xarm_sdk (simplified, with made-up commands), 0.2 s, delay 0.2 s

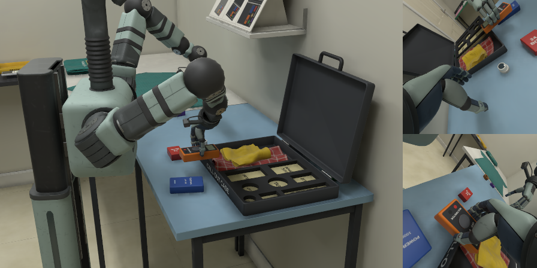R 316 83 889, -5 -2 -100, -27 96 0, 52, tips 13 6 105, 17 71 106, 3 71 105, -11 71 102. L 383 369 924, 0 -1 -100, -57 82 -1, 66, tips 13 0 105, 17 -79 105, 3 -79 105, -11 -79 102. Base. Camera 258 -1296 1484, 5 93 -37, 100 -6 -2
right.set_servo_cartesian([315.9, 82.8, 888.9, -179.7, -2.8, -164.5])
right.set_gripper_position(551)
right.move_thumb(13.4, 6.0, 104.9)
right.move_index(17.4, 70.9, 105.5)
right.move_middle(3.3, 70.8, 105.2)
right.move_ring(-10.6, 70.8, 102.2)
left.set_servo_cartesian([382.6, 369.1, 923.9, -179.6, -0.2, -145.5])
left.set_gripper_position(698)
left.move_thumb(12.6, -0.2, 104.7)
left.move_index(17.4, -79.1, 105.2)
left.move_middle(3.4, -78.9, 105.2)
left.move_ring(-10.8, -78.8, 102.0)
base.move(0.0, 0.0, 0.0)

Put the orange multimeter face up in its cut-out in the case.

right.set_servo_cartesian([369.8, 51.4, 888.5, -179.6, -2.9, -164.4])
right.set_gripper_position(393)
right.move_thumb(12.4, 35.0, 99.9)
right.move_index(17.3, 54.4, 103.6)
right.move_middle(3.6, 60.6, 104.1)
right.move_ring(-10.4, 66.7, 102.1)
left.set_servo_cartesian([382.5, 369.2, 923.9, -179.7, -0.2, -145.5])
left.set_gripper_position(694)
left.move_thumb(12.4, -0.3, 104.7)
left.move_index(17.3, -78.9, 105.2)
left.move_middle(3.4, -79.3, 105.8)
left.move_ring(-10.7, -79.0, 102.0)
base.move(0.0, -0.2, 0.0)
